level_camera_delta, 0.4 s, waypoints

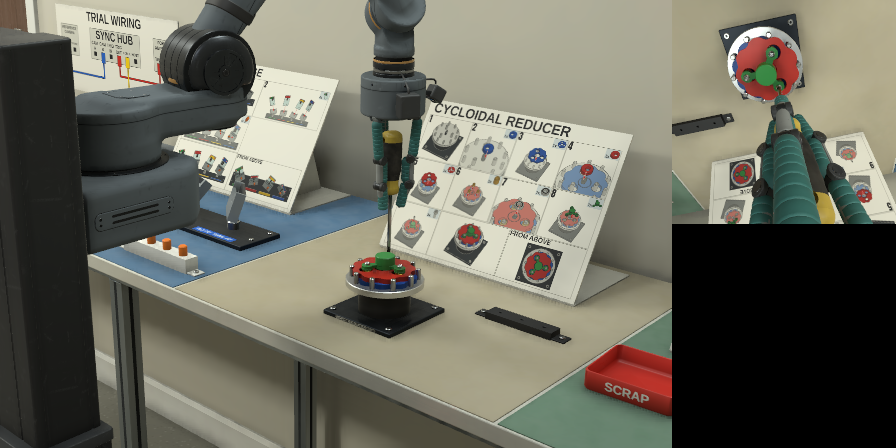R 90 472 1525, 0 100 1, -98 0 20, 26. Base. Camera 655, 0 32 95, 100 -1 0

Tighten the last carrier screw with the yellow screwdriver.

R500496500499464499474 B500500500
